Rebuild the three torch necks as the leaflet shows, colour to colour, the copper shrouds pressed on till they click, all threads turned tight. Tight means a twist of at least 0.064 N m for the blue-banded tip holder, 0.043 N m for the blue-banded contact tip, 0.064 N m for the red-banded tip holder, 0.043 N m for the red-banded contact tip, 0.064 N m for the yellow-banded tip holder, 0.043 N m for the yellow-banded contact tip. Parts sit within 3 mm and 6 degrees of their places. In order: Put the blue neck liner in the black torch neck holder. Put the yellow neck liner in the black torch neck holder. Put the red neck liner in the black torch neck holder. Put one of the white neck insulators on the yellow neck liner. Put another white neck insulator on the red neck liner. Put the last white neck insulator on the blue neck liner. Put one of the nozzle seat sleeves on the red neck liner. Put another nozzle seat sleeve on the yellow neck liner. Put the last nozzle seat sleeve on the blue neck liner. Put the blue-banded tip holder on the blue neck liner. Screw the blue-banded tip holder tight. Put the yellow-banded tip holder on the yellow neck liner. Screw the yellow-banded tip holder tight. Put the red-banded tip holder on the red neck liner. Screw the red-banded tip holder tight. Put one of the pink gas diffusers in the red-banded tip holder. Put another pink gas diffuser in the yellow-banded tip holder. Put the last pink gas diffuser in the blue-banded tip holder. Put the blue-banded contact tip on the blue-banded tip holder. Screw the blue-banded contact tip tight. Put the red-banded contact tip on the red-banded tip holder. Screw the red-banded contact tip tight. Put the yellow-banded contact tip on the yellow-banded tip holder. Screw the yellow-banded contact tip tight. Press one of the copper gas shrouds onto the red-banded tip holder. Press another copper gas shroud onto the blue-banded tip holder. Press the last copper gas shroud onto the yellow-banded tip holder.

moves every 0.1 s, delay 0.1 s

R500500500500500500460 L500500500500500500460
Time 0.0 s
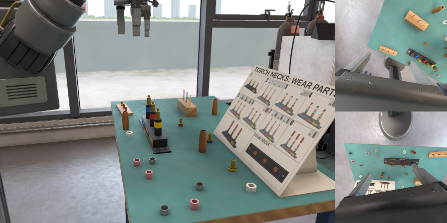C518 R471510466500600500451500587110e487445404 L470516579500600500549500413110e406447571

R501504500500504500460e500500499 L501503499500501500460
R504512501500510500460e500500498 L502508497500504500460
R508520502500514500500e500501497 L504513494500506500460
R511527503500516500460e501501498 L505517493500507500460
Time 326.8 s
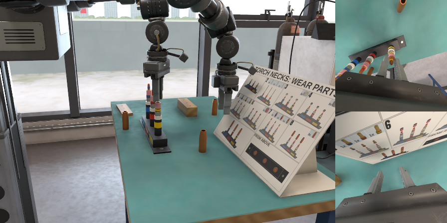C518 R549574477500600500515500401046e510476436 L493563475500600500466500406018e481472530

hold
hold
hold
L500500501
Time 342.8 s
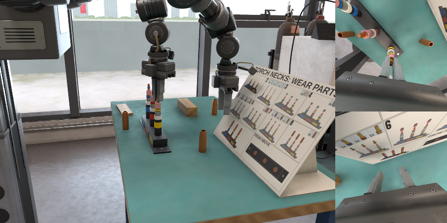C518 R549574477500600500515500401046e510476437 L493564475500600500559499420009e478459524

L498500501501537500500
L498499501500516500500
hold
hold
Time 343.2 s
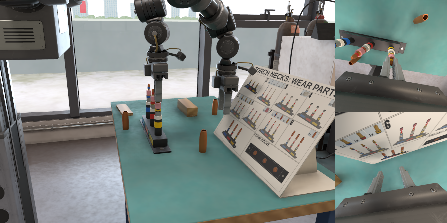C518 R549574477500600500515500401046e510476436 L493564474501600500520500402009e477457523

hold
L499499501500500500537
hold
hold
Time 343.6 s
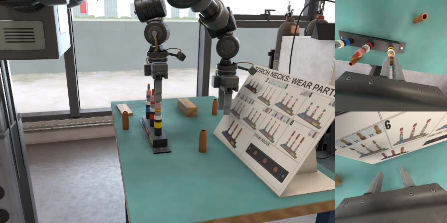C518 R549574477500600500515500401046e510476437 L493564475500600500519499402017e477457523

hold
L500500500
hold
L500497500500496500500
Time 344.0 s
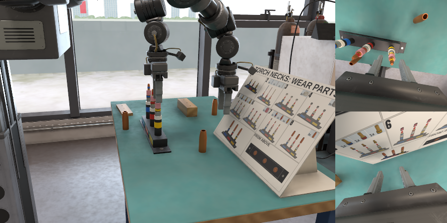C518 R549574477500600500515500401046e510476437 L493564475500600499519499402046e477457523

L500491500500491500500
L500484501500487500500
L500477502500485500500
L504475511500484500500
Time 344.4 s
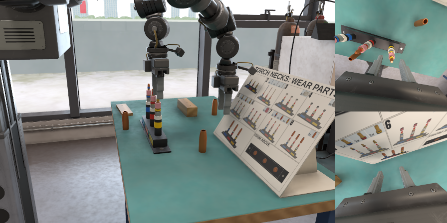C518 R549574477500600500515500401046e510476437 L493558475501600500534499406046e477454525

L510478523500484501500
L515484537500484501500
L519490545500484500500
L522495549500484500500
